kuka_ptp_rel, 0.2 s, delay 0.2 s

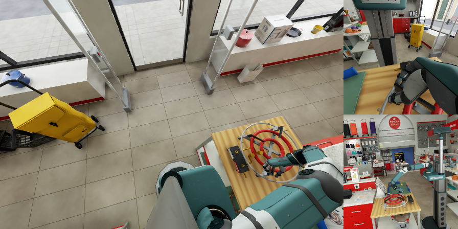R joints -12 81 50 95 -120, 527 65 122, -24 -59 -77, -84 52 -13, 21, tips 14 7 124, 21 44 115, 5 43 114. Torso joints 843. Base. Head 77 66. Camera -47 232 921, 9 40 -91, 98 -22 0

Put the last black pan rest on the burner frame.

PTP_REL {A1 -0.31, A2 -1.05, A3 1.61, A4 -0.55, A5 0.22}
GRIP(20.1)
SET_index({index_x 1.3, index_y 5.2, index_z 0.5})
SET_middle({middle_x 0.0, middle_y 1.2, middle_z 0.6})
